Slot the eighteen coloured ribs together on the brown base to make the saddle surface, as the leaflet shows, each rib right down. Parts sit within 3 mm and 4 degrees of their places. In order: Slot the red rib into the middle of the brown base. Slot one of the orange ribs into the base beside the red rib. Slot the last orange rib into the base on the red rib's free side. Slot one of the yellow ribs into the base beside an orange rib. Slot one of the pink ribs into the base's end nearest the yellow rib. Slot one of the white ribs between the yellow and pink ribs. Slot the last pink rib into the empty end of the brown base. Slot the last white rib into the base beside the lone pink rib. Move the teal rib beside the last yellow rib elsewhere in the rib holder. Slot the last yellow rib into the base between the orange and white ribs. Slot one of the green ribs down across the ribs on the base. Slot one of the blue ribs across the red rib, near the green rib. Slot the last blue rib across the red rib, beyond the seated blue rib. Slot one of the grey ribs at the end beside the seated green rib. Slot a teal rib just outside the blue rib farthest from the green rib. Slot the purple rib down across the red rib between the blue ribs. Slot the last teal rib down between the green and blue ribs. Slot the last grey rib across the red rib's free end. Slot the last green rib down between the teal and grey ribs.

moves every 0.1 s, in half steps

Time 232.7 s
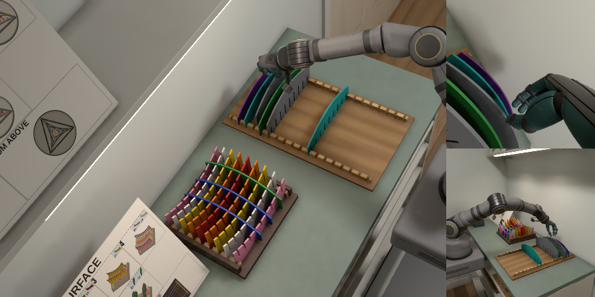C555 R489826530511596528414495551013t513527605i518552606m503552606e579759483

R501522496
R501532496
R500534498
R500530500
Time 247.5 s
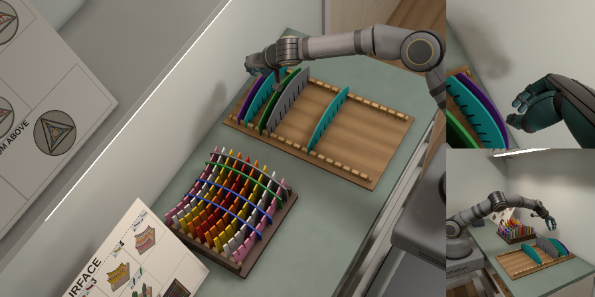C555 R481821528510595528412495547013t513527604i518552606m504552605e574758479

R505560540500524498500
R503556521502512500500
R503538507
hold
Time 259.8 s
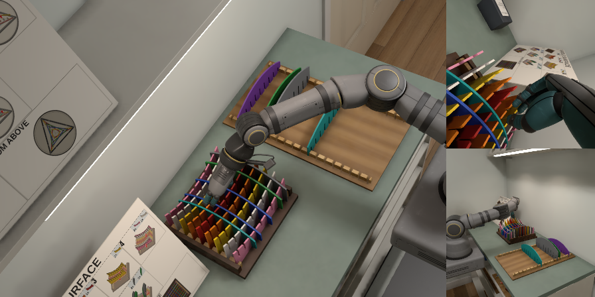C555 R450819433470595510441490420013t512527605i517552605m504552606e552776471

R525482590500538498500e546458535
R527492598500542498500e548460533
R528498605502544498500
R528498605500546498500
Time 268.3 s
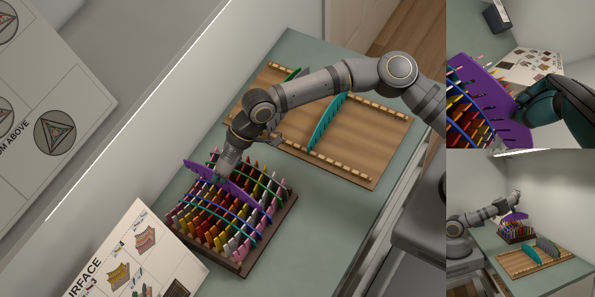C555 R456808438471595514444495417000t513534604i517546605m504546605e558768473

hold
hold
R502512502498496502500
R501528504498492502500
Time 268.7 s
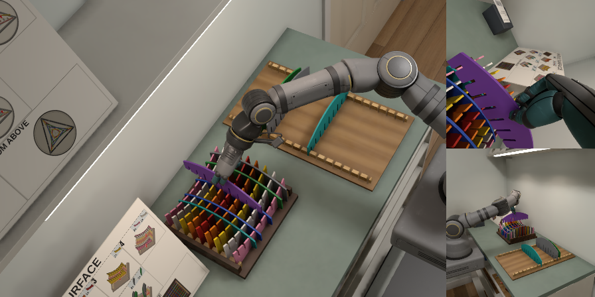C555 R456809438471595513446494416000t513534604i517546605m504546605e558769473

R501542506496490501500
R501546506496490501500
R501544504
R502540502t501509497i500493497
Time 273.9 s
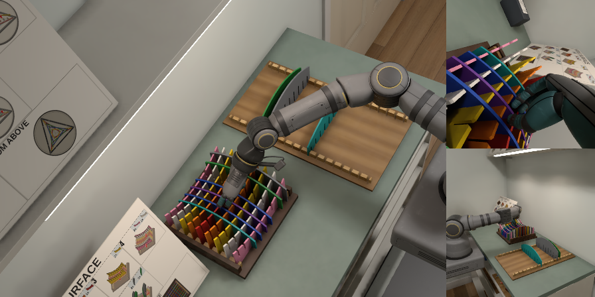C555 R456836438470595511447493415011t512527604i518550605m504552605e557781476

Re499524504
Ri500501500e503538507
Re499534504
Ri500501500
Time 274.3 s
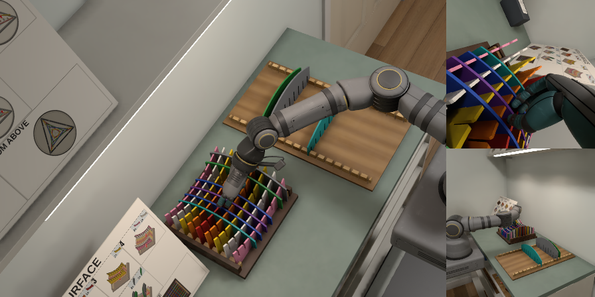C555 R456836438470595511447493415011t512527604i518551605m504552605e557786477

Ri500501500
hold
hold
R502480500
R502458502
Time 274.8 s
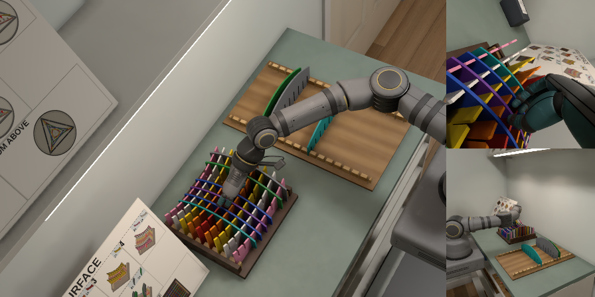C555 R456834438470595511447493415012t512527604i518551605m504552605e557787477

R505428505500502500500t500499500e507472504
R512412511500506498500
R525420524500518498500
R540442540500528500500
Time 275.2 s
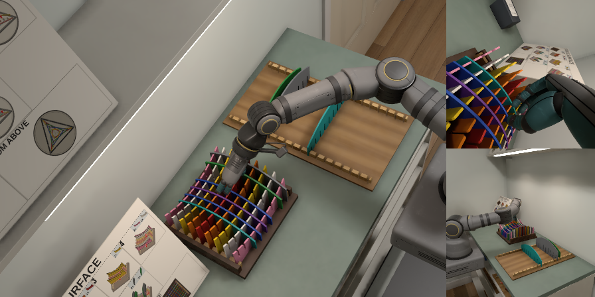C555 R458821441471595513442494419012t512526604i518551605m504552605e559780479

R554468551500536500500
R563486559500540500500e576448535
R566498562500544498500
R568500562498544498500
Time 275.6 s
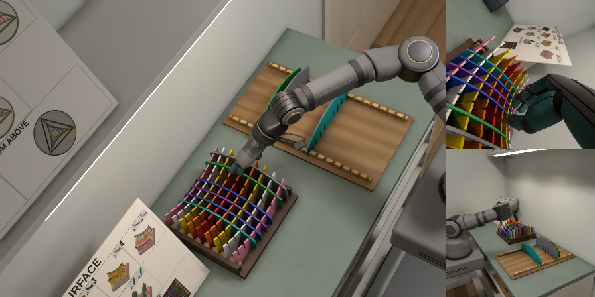C555 R469818451475595520424493436013t512526604i518551605m504552605e572770485

R568500562498544498500
R568500562498544498500e571442501
R566500562500544498500e567444494
R566500562500544498500e564448490
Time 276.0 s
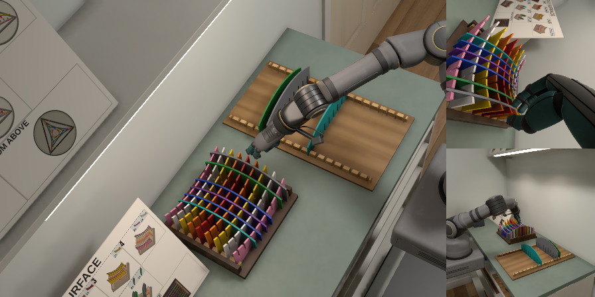C555 R481818462482595526409494458013t512526604i518551605m504552605e585760485

R566500564500544498500
R566500564498546498500
R564500563498546498500
R564500563500546498500e550464478
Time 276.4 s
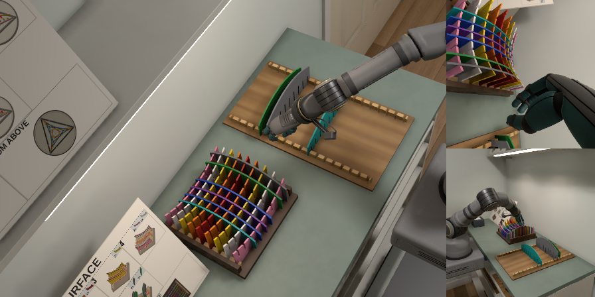C555 R493818474490595529401494485013t512526604i518551605m504552605e595751482

R566498564500544498500
R566498564500544500500
R566498564500544500500
R564500563500544498500
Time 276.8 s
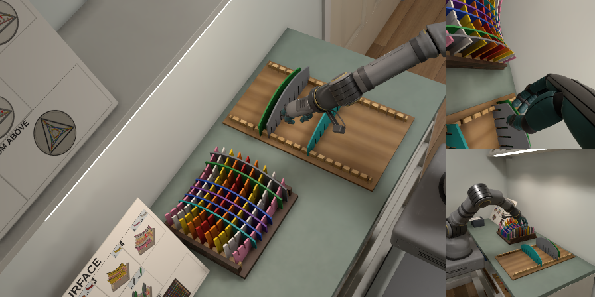C555 R504818485498595531401494511013t512526604i518551605m504552605e604746478

R564500563500544498500e535484481
R564500563500544498500e534488485
R564500563500544500500
R562506561498544500500
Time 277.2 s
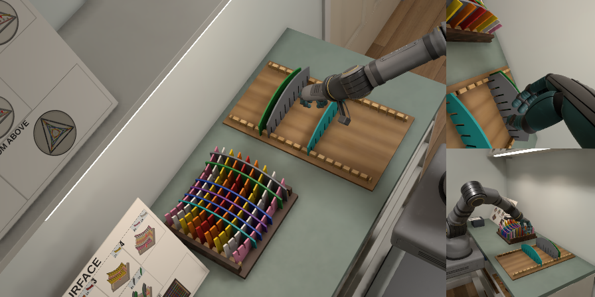C555 R516818496506595530407495537013t512526604i518551605m504552605e610743475

R555532555498538500500
R547558547500532498500
R530570531500520498500
R515562516
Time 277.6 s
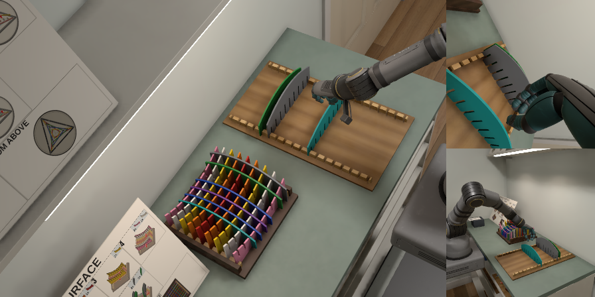C555 R524827503512595528415495553013t512526604i518551605m504552605e610744476

R503540503
hold
hold
hold
hold
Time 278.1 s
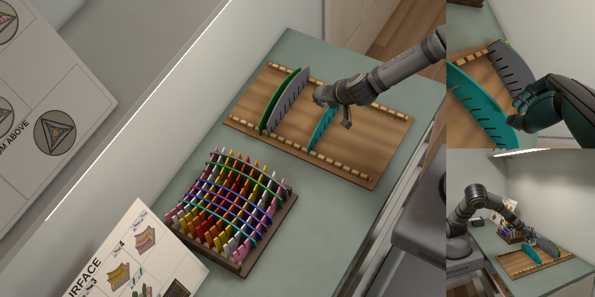C555 R524831503512595528416495553013t512526604i518551605m504552605e609746478

R498510500
R498520500
R498532500
R500536502500502500500
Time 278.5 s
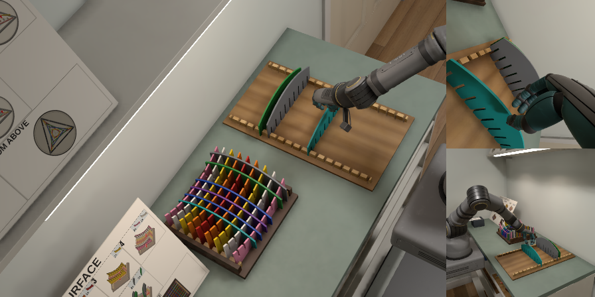C555 R524835503512595528416495553013t512526604i518551605m504552605e608747480

R500532502
R500524502
R500512500
hold
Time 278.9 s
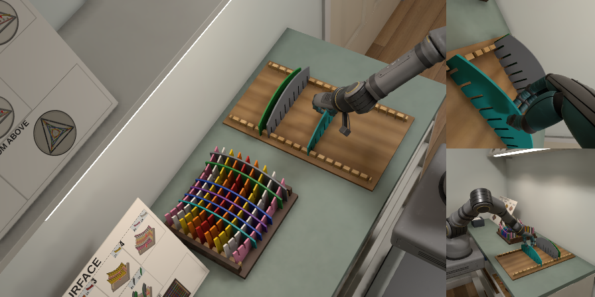C555 R524839503512595527416495554013t512526604i518551605m504552605e606750482

hold
Rt501503500i500498500m500498500
Rt501505500i500496500m500496500
Rt500505500i500495500
Rt500505500i500495500m500496500
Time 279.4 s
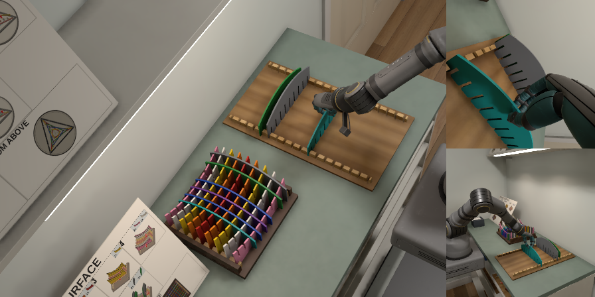C555 R524839503512595528416495554004t513531605i518547605m504548605e606750482

Rt500505500i500495500m500496500
Rt500505500i500495500m500496500
Rt500502499i499498499m499500500
Rt501506498i499496498m500500499
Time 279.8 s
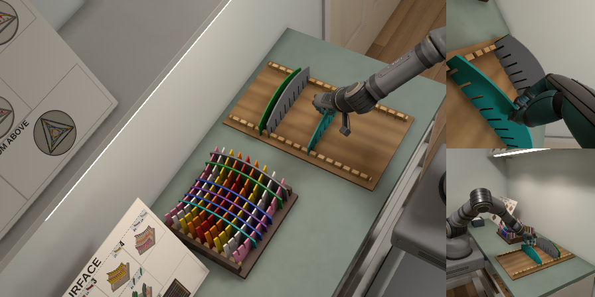C555 R524839503512595528416495554001t512532605i518545606m503546605e606750482

Rt501510496i499494497m500498499
Rt501512496i499492497m500497499
Rt501511496
Rt501511496m500496498
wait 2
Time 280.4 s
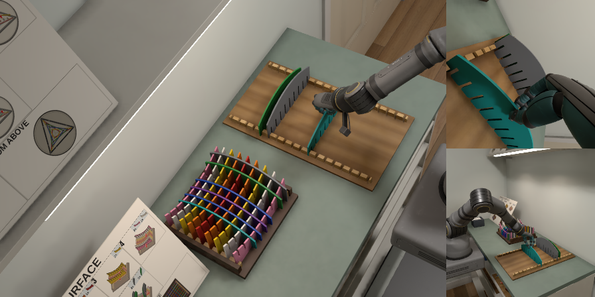C555 R524839503512595528416495554000t512533604i517545606m503546605e606750482

R500484500502500498500e505494495
R500464500
R500438500502500498500
R500418500
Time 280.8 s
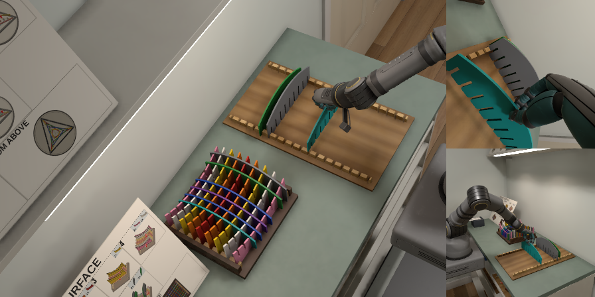C555 R524832503513595529416495554000t512533604i517545606m503546605e608748480

R500394500502500498500e528450449
R500378500e534456448
R497372497500498498500e537468455
R490378492500492500500e532482468
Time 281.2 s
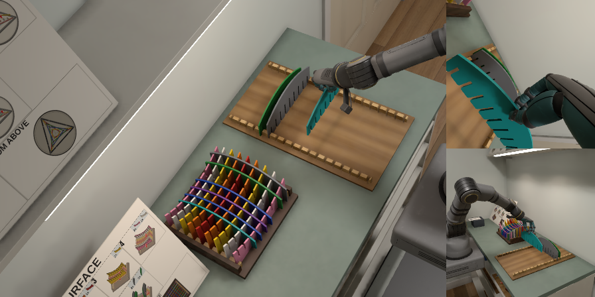C555 R524811503513595530416495553000t512533604i517545606m503546605e613740471

R476404478500482500500e521496488
R461434465500472500500
R450466456500464500500
R443488451500458500500
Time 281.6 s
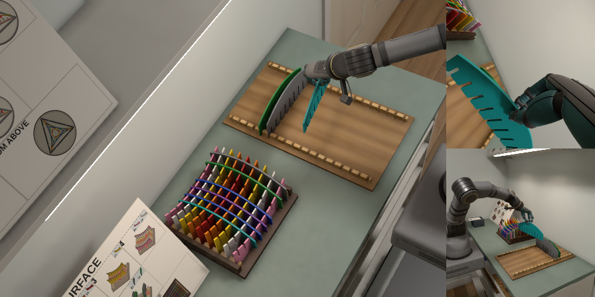C555 R517800497508595532408495538000t512533604i517545606m503546605e615740470

R442498448500456500500
R442502448500456500500
R442502448500456500500
R442504448500456500500
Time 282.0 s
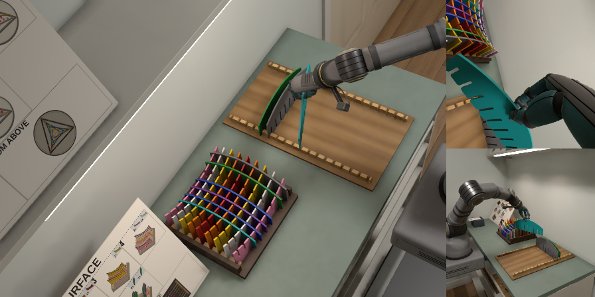C555 R506800488500594533401495512000t512533604i517545606m503546605e611742474

R442502448500456500500e466532535
R442502448498456502500
R441502450498458502500
R441502450500458502500t500510496
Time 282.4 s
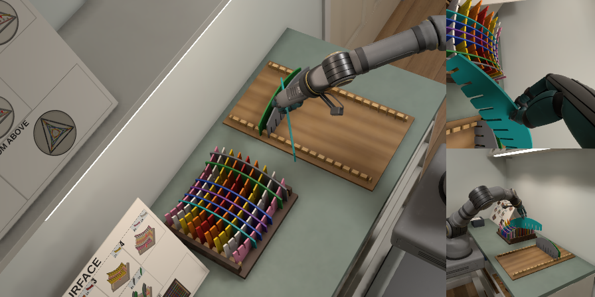C555 R496800478491595531401495486000t512533604i517545606m503546605e604748480

R442502448500456500500
R444502449500456500500
R444502449500456500500
R444502449500456502500e440550522
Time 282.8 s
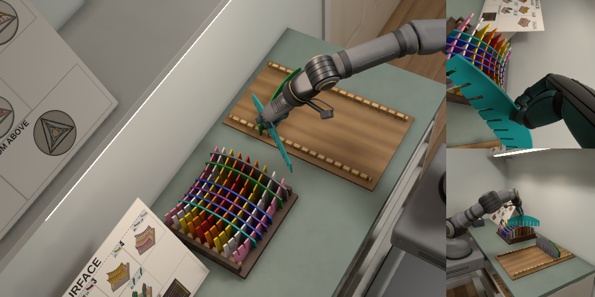C555 R486801469483595528408496460000t512533604i517545606m503546605e594754484

R442502448500456502500
R441502450498456502500
R441502450500458500500
R443502451500458500500
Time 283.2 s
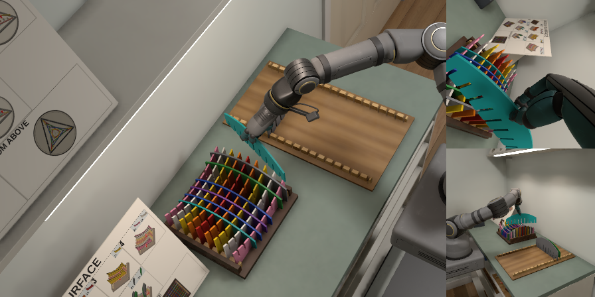C555 R475801460477595522422495438000t512533604i517545606m503546605e582763486

R445502453500460500500
R450502456500462502500
R457504462500468502500
R466508470500474502500
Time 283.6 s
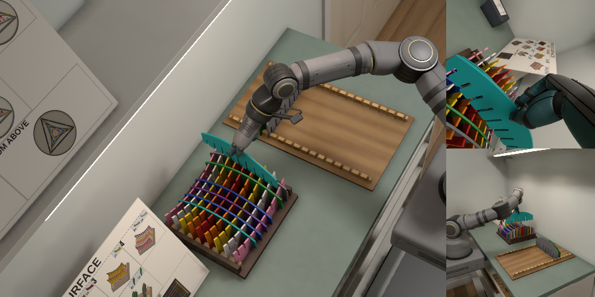C555 R466802452472595516438495422000t512533604i517545606m503546605e570769483

R474516478500480500500
R483522484500486500500
R490518492500492500500
R497510497
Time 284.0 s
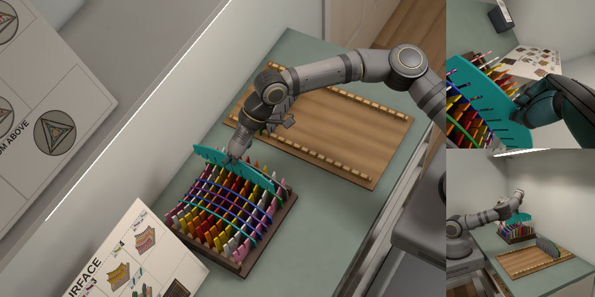C555 R463806449471595514444495417000t512533604i517545606m503546605e565773481

hold
hold
hold
R502510502498500502500e501516506
R502524502
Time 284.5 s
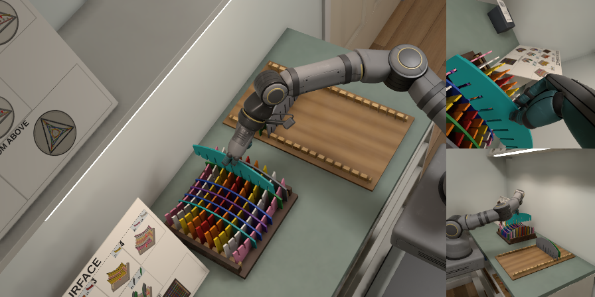C555 R463806449471595514444495417000t512533604i517545606m503546605e565773481

R502538502495498503500
R502544502
R502542500496498501500
R502538500
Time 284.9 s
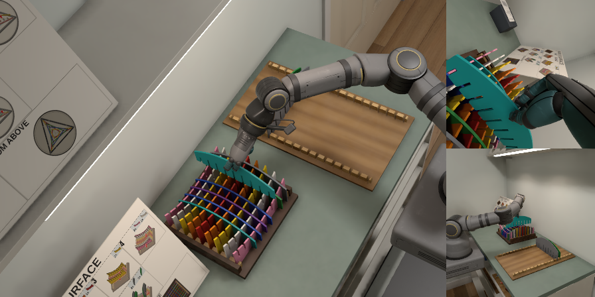C555 R463813449470595511445492417000t512533604i517545606m503546605e566778483

R502534500
R502532500
R500530500
R500530500
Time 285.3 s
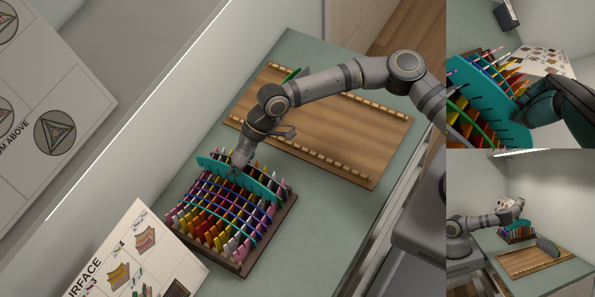C555 R463819449470595510445492417000t512533604i517545606m503546605e566780484

R500528502
R500524502
R502516502
R502508500
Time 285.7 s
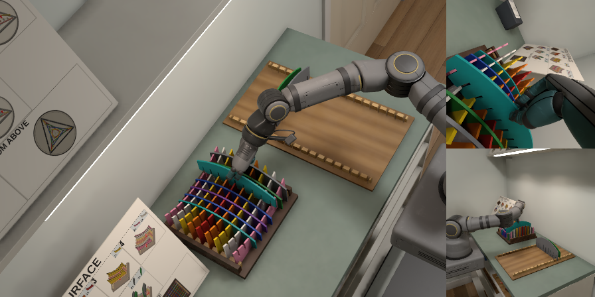C555 R463824449470595510445492417000t512533604i517545606m503546605e566782484

hold
hold
hold
R500500500500500502500
R500502500
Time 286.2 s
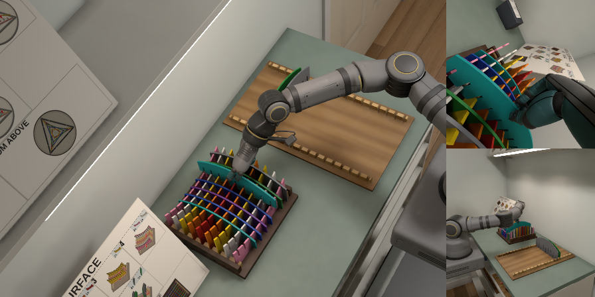C555 R463824449469595510445491417000t512533604i517545606m503546605e566782484

R502506502
R502508500
R502510500
R500512500e500510500
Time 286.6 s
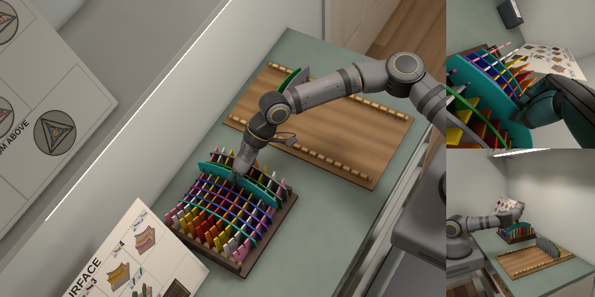C555 R463826449469594510445491417000t512533604i517545606m503546605e566783484

R500512500e500512500
R500512500e500510500
R502510500e502510502
R502510500e503508503
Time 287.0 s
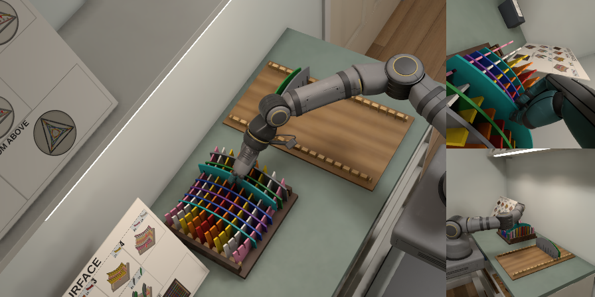C555 R463828449469594510445491417000t512533604i517545606m503546605e566785484

R502510502
R500512500
R500510500
R500510500
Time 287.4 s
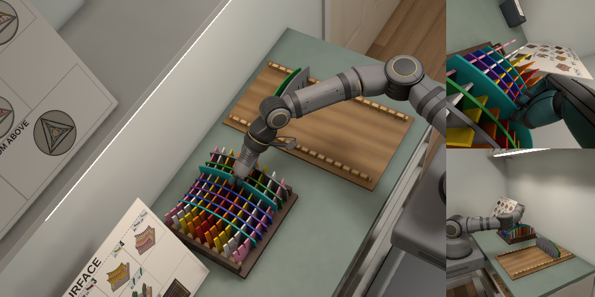C555 R463831449469595510445491417000t512533604i517545606m503546605e566786485

R502510502
R502512502
R500512502
R500512500
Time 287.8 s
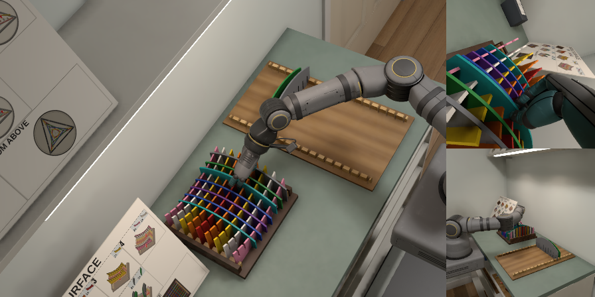C555 R463833449469594510445491417000t512533604i517545606m503546605e566787485

R500510500505500497500
R500506498510500492500
R500504498515500489500
R498502498515502489500
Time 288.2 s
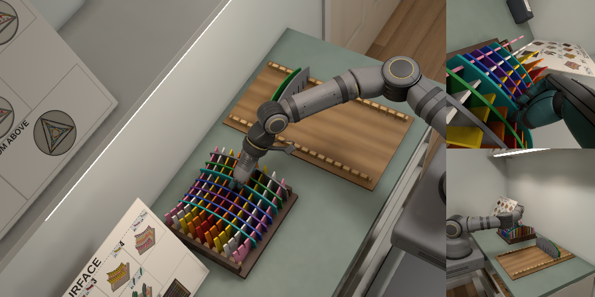C555 R463834449473595516445499416000t512533604i517545606m503546605e564785483

R500502500511502494500
R500500502507500497500
hold
hold
hold
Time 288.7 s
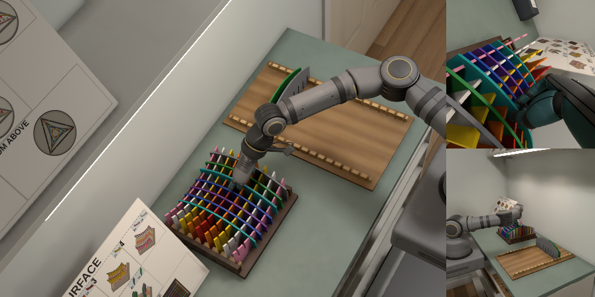C555 R463834449475595520445503416000t512533604i517545606m503546605e563783482

R500502500t500505498i500496498m500498499
R498502498t500501500i500499500m500499500
Rt500499500i500501500m500501500
Rt500499500i500502500m500503500
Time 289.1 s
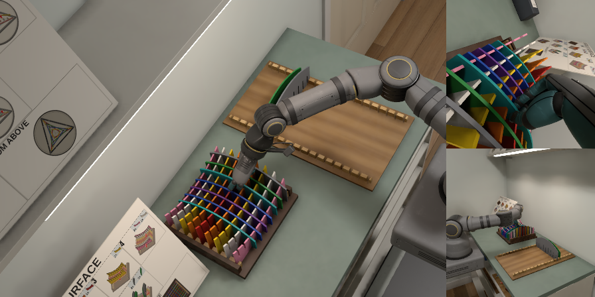C555 R463834449475595520445503416002t512531605i517545606m503545604e562783482

R500500500t500499500i500503500m500504501
Rt500498500i500504500m500504501
Rt501496499i500506500m500507501
Ri500504500m500507501
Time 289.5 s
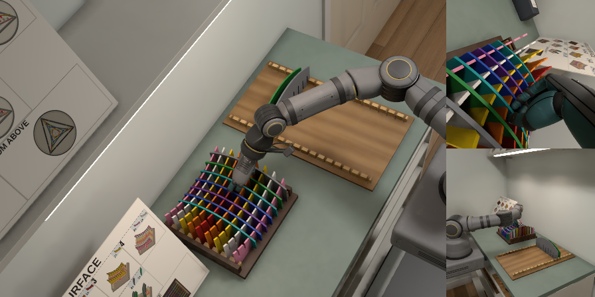C555 R463834448475595520445503416008t512529605i517550605m503549605e562783482

Rt501498500m501506501
Rm500501500
Ri501500500m500499500
R500496500
R500480500
